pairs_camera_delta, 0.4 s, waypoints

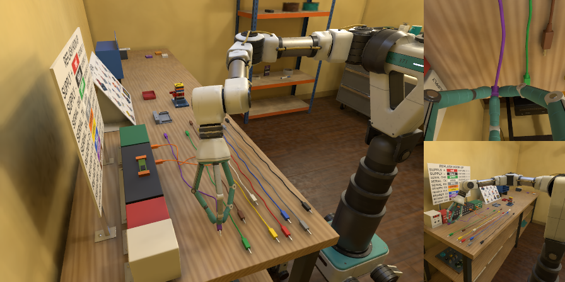R 16 195 634, 8 100 4, 93 -6 -36, 7, tips 0 -11 198, 10 7 199, -6 4 198. Base. Camera 567, 0 -85 -53

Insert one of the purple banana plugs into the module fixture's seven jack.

position x=-20 y=-61 z=+37 rotation rx=-1.5 ry=+17.3 rz=+10.4 grip=-7 thumb thumb_x=+0 thumb_y=+7 thumb_z=-2 index index_x=-8 index_y=-11 index_z=-4 middle middle_x=+1 middle_y=+0 middle_z=+0 | base forward=+0 left=+0 turn_left=+0.0
